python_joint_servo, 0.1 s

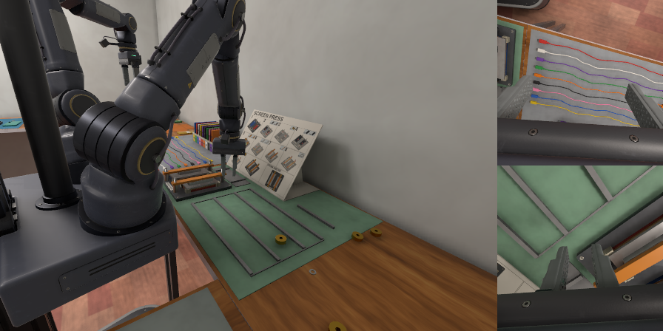R joints -27 50 -4 98 -22 42 -3, 446 -18 86, 0 1 -100, -72 69 1, 26. L joints 15 -1 -17 85 -17 85 -32, 320 481 365, 0 0 -100, 0 100 0, 110. Torso joints 562. Base. Camera -60 -624 408, 66 66 -35, 72 -69 4
right.servo_j([-0.474, 0.878, -0.067, 1.715, -0.392, 0.737, -0.059])
right.gripper.move(0.026)
left.servo_j([0.265, -0.016, -0.289, 1.482, -0.301, 1.490, -0.557])
left.gripper.move(0.110)
torso.move(0.562)
base.move(0.000, 0.000, 0.000)

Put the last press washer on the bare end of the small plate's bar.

right.servo_j([-0.391, 0.776, -0.102, 1.881, -0.433, 0.649, -0.120])
